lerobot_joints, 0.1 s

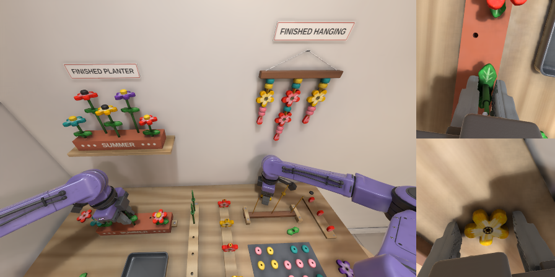R joints 93 75 68 110 -70 -94 11, 432 -377 14, -7 -10 -99, 81 -58 0, 63. L joints 112 65 61 120 -53 -84 -27, 428 217 103, -3 -18 -98, -98 20 -1, 19. Torso joints 716. Base. Camera 135 -20 646, 78 -18 -60, -22 -97 0
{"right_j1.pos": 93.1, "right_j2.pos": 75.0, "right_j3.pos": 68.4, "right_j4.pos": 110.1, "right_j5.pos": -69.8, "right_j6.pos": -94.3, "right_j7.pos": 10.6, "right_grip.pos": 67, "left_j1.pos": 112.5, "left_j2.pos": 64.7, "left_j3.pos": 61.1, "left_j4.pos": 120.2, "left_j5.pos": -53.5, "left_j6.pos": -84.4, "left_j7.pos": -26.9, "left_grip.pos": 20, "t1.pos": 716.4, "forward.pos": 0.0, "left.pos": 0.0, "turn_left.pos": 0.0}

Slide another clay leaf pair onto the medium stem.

{"right_j1.pos": 93.1, "right_j2.pos": 74.9, "right_j3.pos": 68.3, "right_j4.pos": 110.0, "right_j5.pos": -69.8, "right_j6.pos": -94.3, "right_j7.pos": 10.6, "right_grip.pos": 25, "left_j1.pos": 112.4, "left_j2.pos": 64.6, "left_j3.pos": 61.1, "left_j4.pos": 120.0, "left_j5.pos": -53.6, "left_j6.pos": -84.2, "left_j7.pos": -27.0, "left_grip.pos": 38, "t1.pos": 716.3, "forward.pos": 0.0, "left.pos": 0.0, "turn_left.pos": 0.0}
